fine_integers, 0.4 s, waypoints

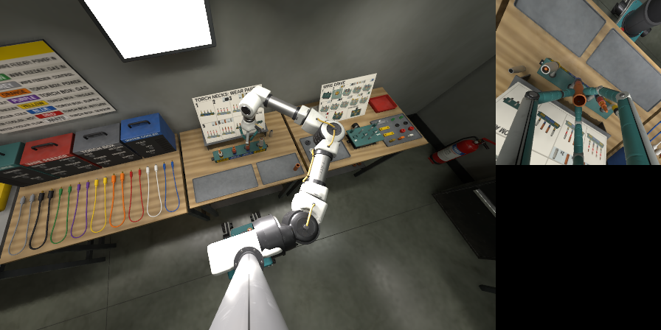R 558 -183 220, 1 3 -100, -10 99 3, 21, tips 0 -15 199, 15 9 199, -16 10 199. Base. Camera 50 -26 1073, 38 -12 -92, -30 -95 0
55835,-18341,21987,-1528,31301,405,2147,0,-1485,19879,1511,900,19895,-1641,950,19884,0,0,0

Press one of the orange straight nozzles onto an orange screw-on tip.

55868,-18317,20200,-1523,31286,418,684,0,-685,19679,125,266,19395,-176,212,19384,-1,-14,0
